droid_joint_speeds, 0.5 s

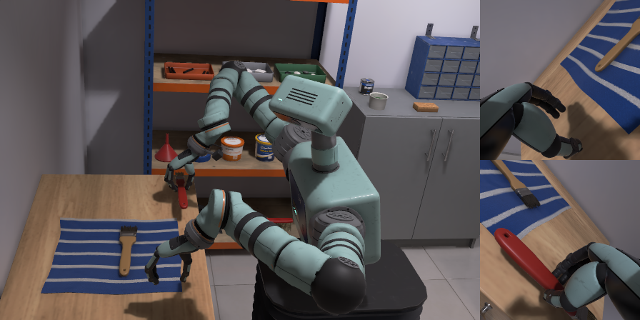R joints 122 82 -91 141 -126 87 -120, 416 -169 53, -8 -1 -100, 100 4 -8, 17, tips 13 24 104, 18 54 105, 3 54 105. L joints 106 99 -76 136 102 -83 91, 455 260 80, 2 0 -100, -100 0 -2, 43, tips 13 -11 105, 18 -67 106, 4 -67 105. Torso joints 180. Base. Camera 490 1237 850, -15 -88 -45, -99 12 8

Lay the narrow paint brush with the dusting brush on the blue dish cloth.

[0.08, -0.42, 0.03, -0.33, 0.04, 0.07, 0.08, 0.96, 0.000, 0.000, 0.000, 0.000, 0.000, 0.000, 0.000, 0.000, 0.000, 0.00, 0.00, 0.00, 0.00, 0.00, 0.00, 0.00, 0.47, 0.000, 0.000, 0.000, 0.000, 0.000, 0.000, 0.000, 0.000, 0.000, -0.001, 0.000, 0.000, 0.000]
